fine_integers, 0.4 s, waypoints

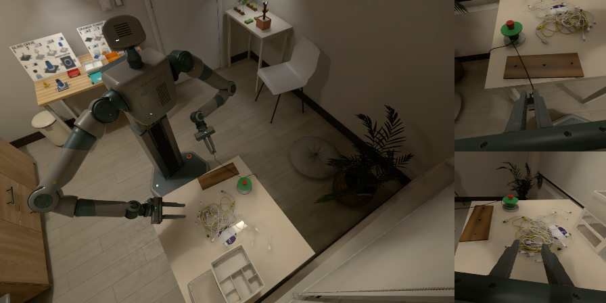R 507 -284 139, 55 65 -53, 76 -65 0, 50. L 351 134 89, 60 -17 -79, -28 -96 -1, 14. Base. Camera 956 -408 1290, -37 42 -83, 77 64 -2
50749,-28356,13869,-22107,-10231,-12342,5029,35123,13370,8907,28605,-4116,9927,1432,0,0,0

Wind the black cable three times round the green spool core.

50777,-28399,13858,-22098,-10228,-12341,5029,38226,-408,8867,27139,-7610,9399,23,1,8,0
